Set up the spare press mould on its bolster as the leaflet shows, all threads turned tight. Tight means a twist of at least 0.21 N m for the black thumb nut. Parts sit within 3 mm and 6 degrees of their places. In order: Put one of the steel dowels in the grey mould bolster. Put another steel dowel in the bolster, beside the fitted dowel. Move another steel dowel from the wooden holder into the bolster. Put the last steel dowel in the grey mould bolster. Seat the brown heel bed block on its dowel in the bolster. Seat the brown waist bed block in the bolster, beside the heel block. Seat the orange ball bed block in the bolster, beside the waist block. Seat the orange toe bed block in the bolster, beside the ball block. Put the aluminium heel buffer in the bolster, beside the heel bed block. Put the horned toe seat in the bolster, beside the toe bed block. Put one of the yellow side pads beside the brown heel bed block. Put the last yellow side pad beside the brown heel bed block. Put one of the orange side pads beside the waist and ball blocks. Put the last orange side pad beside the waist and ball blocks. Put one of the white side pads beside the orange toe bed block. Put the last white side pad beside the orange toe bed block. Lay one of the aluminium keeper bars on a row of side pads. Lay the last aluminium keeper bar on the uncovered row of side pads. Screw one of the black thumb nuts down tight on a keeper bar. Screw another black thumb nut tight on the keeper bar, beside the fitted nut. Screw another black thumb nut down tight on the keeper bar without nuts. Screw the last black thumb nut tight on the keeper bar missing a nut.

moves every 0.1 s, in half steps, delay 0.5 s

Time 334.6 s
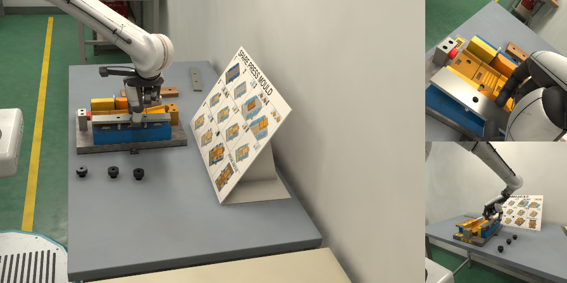C531 R454663546496600501473498596014t527541655i525588656m509564589r486561580l469559572e377560531

hold
hold
R498498498504508500500
R498496498506514500500
R498496498504512500500
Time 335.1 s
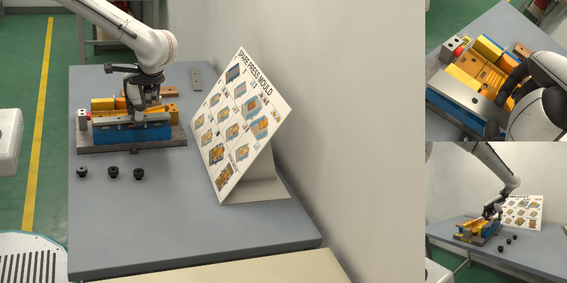C531 R454663546497600496467503594013t526542655i526589657m509564589r486561580l469559572e378560533

hold
hold
R498498500
hold
R498500500502500500500
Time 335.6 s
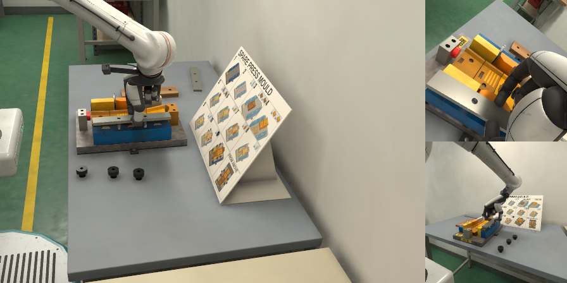C531 R454663546496600498473501596013t526542655i526589657m509564589r486561580l469559572e377560532

R498502500
R498508500
R498512500
R498508500
hold
hold
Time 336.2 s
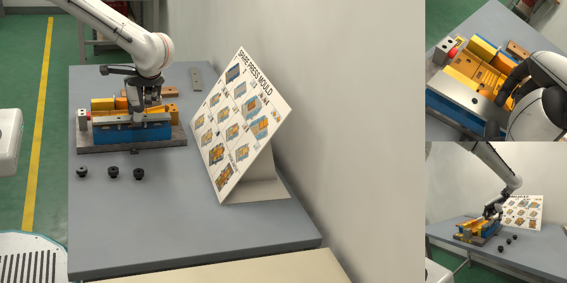C531 R454664546496600500474499597013t526542655i526589657m509564589r486561580l469559572e377560531

R498498498t502518492i502484493
Rt500506498i500494498
Rt500499500i500501500
R498498500
Rt500498500i500503500
Rt499495500i499506500m500499505r500499502l501498503
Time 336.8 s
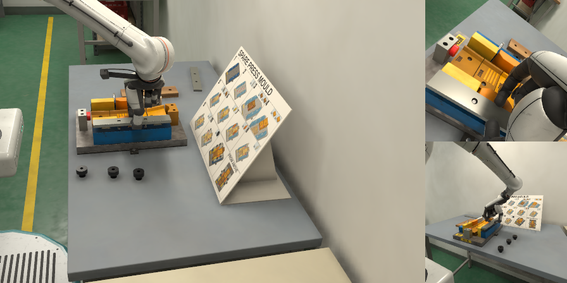C531 R454666546496600500474499597013t526542655i526589657m509564589r486561580l469559572e378560531

Rt498493500i498509500m500498510r501495505l500498505
Rt499495500m500497511r500497508l501498508
Rt499498500i498505500m500500508r500499505l501498506
Rm500500506r500500503l500500504
R498496500m500501504r500500503l500500502
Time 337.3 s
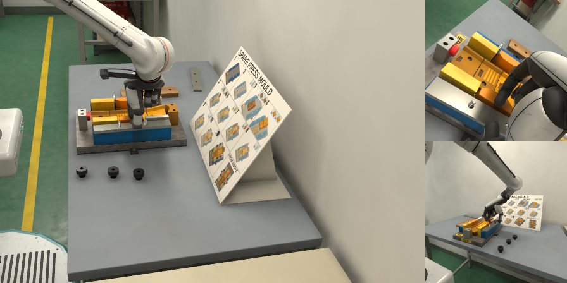C531 R454665546496600500474499597016t526540655i526591657m509564589r486561580l469559572e378560531

R498478504500502500500i499501500l501500502
R503458514500506500500i500499500m500500501r500500503l501499503
R515464551500520500500m500500501r500500503
R528484592502536500500r500500503
R535494616502544498500
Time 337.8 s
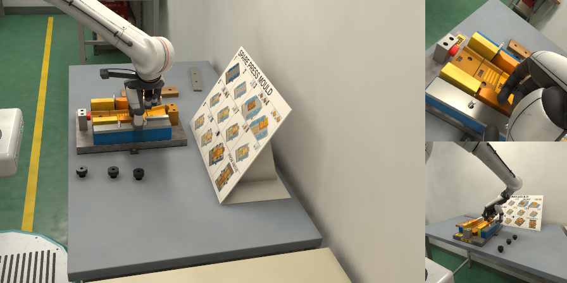C531 R454665546496600500474499597025t524534655i523599656m509562604r486557588l469556581e378560531

R536496625502548496500
R536498627502550494500
R538498629503552492500
R538496629503550492500
R536496625503548492500
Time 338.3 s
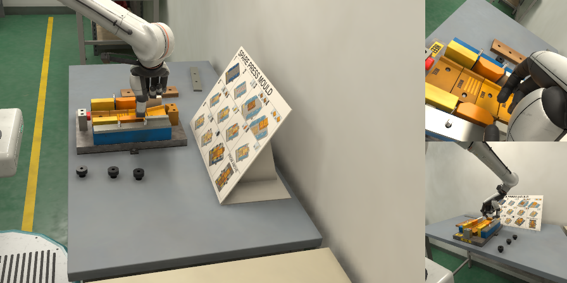C531 R458659557495600500489499599025t524534655i524599656m509562605r486557593l470556584e375558534

R534496620505548490500
R531496612505544490500
R528496598503538492500
R525498588502534494500
R523498584502532494500
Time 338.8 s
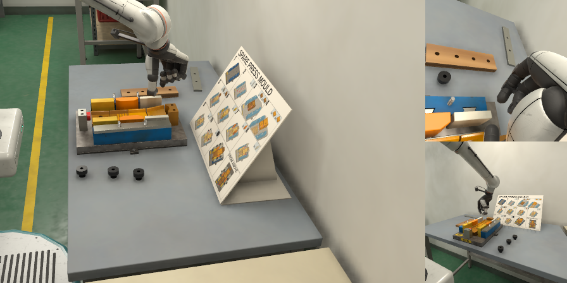C531 R469659591496600501534501594025t524534655i524599656m509562605r486557594l470556584e371557543

R523496580503530492500
R521496579502528494500
R521498577502528494500
R523498580502530494500
R523498582500530496500
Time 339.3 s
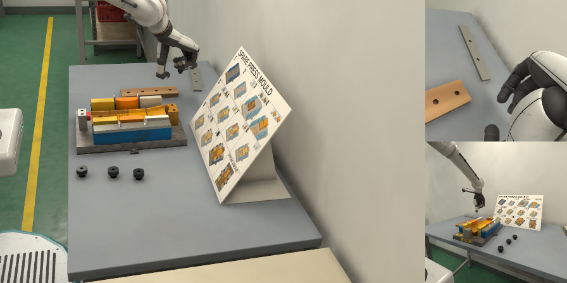C531 R478659620498600502568500573025t524534655i524599656m509562605r486557594l470556584e372558553

R525498586500532496500
R526502590500534496500
R526512590498534496500
R526522590498534496500
R523546576498530496500
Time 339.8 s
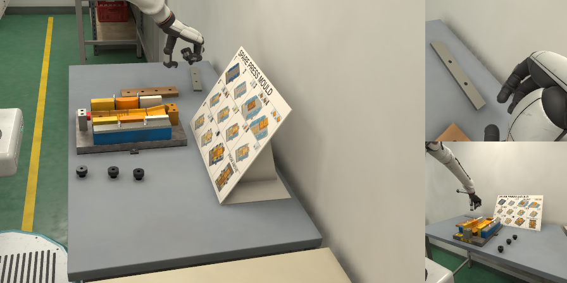C531 R484659642501600503586498551025t524534655i524599656m509562605r486557594l470556584e376563564

R517580551498520496500
R508594529500512496500
R501578510
R498546500
R498520496
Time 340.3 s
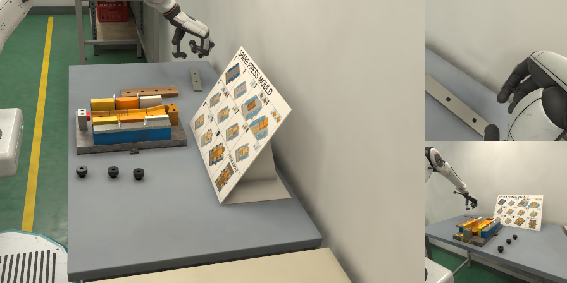C531 R492661666502600501598498521025t524534655i524599656m509562605r486557594l470556584e385579584

hold
hold
hold
hold
hold
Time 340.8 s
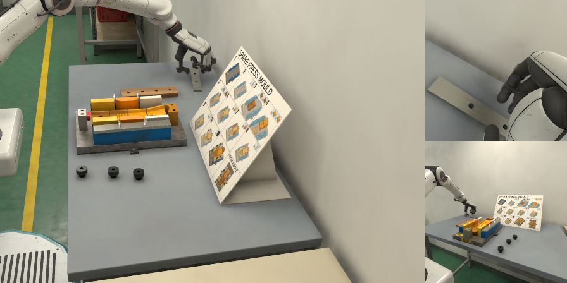C531 R494681674504600500599496511025t524534655i524599656m509562605r486557594l470556584e390592593

R500496496
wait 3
R502510498
R504522498
R502528496
R500522498
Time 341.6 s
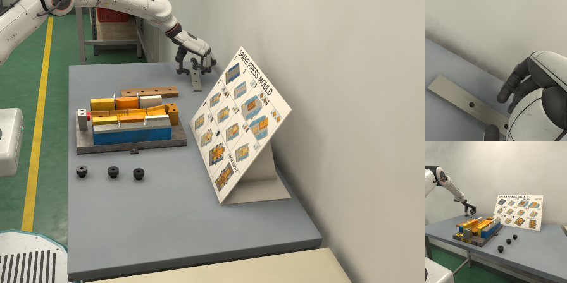C531 R495681673504600500599496511025t524534655i524599656m509562605r486557594l470556584e390592593

R498512498
hold
hold
hold
Rt501505501i501495500
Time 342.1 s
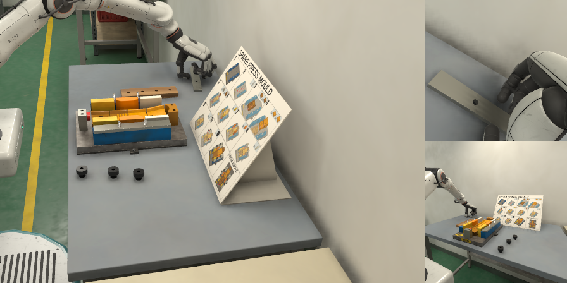C531 R496686673504600500599496511025t524535654i524599656m509562605r486557594l470556585e391595594

hold
Ri501495500
Ri500495500
Rt500502500i500495500
Rt500502500i500495500
Rt500500501i500500499
Rt500506498i501493497m500500498r500500498l500500499
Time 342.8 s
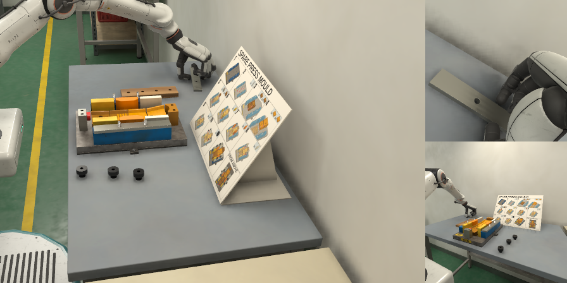C531 R495686674504600500599496511018t524539654i525594656m509562605r486557594l470556584e391595594

Rt502515495i503485493m500499495r500500496l501500496
Rt502521491i504479489r500500496l501501496
Ri504480490m500500495r500500496l501501496
Rt503522491i504479490m500500495r500500496l501501496
Rm500500496r500501496
Rm500500496r500501496l500501497
R498498498m500500496r499501496l500501497
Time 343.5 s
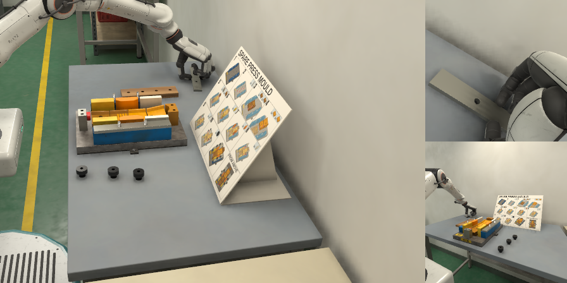C531 R495687674504600500599496511013t524541654i525589656m509562603r486557592l470556583e391595594

R498492498m500500496r499501496l500501497
R498480498t502522490m500501497l500501497
R498466498m500501497r500502498l500501498
R500464498
R500480498m500502498r500502499
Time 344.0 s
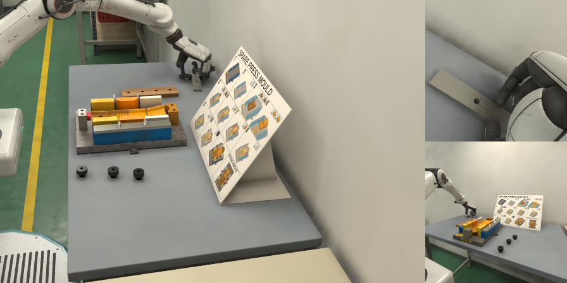C531 R496686673504600500599496511012t524541654i525589656m509561595r486557585l470557577e391595594

hold
hold
R498472498
R498446496
R495412492500504500500
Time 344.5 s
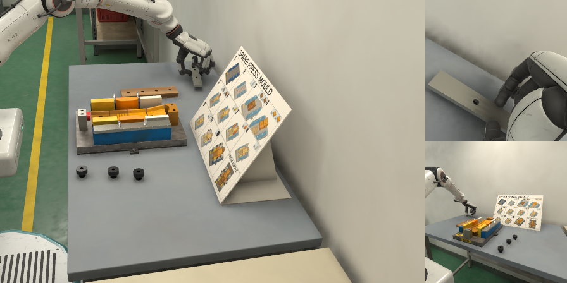C531 R496681674504600500599496511013t524541655i525588656m509562589r486559580l469559573e390593593

R487396479500510500500
R467406452500522500500
R447434418500538502500
R432466398502548502500
R427488391500552502500
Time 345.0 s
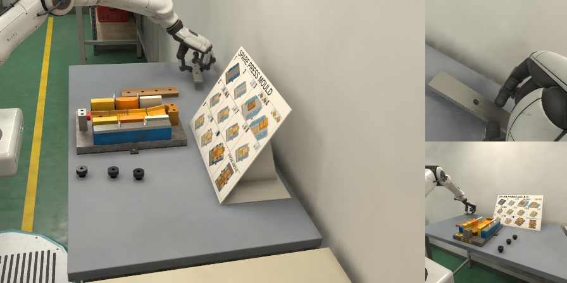C531 R495674673504600500599496511014t524541655i525588656m509564588r486560580l469559573e389590592

R425498389498552502500
R427498387498554504500
R427498385498554504500
R427498387498554504500
R425498385498554504500
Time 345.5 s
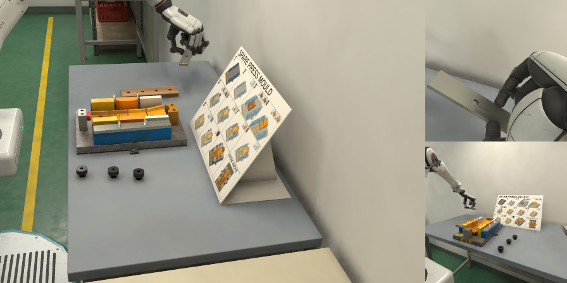C531 R483656654505600502598496479014t524541655i525588656m509564588r486560580l469559573e376571581

R425500385498554504500
R425500385498556502500
R427500387498554502500
R431504391498552504500t503523489r499501499
R438510404498546504500
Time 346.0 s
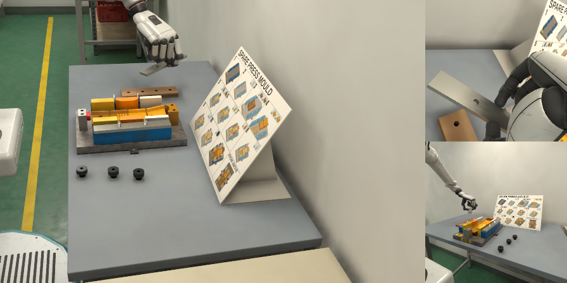C531 R463656625505600502576497435014t524541655i525588656m509564588r486560580l469559573e364559568

R458526437496530504500
R480538471496514504500
R493530490
R498510496498502502500
hold
